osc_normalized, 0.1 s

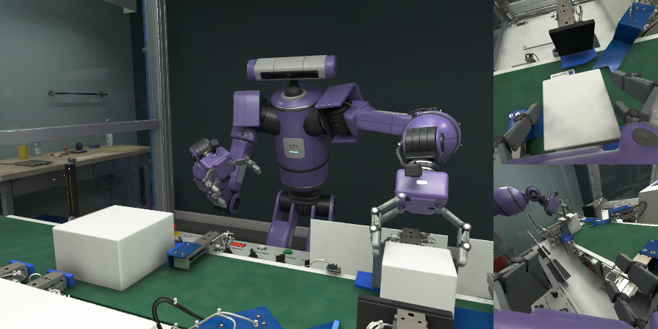R 548 -23 1058, 49 81 -31, 65 -58 -50, 128. L 809 445 1017, 62 -1 -78, -1 -100 1, 128. Camera 1497 409 1299, -90 -39 -17, -40 92 -1

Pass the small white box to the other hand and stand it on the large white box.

[0.000, 0.001, 0.000, 0.000, 0.000, 0.000, -1.00, 0.012, 0.002, -0.034, 0.000, 0.000, 0.000, -1.00]
